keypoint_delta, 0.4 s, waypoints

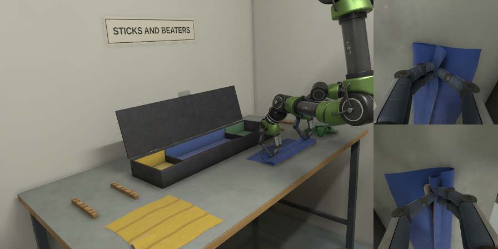R 550 448 1425, 0 100 0, 68 0 -73, 1, tips 0 -10 143, 12 8 145, -12 8 145. L 332 458 1243, 0 100 0, -69 0 73, 1, tips 0 10 144, 12 -8 145, -12 -8 145. Base. Camera 1295, -2 24 97, 100 8 0

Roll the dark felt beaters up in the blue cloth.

R465507537483500520518500482t500487503i500513501m500512501 L475504528482501519519501480t500513502i500487502m500486501 B500500500
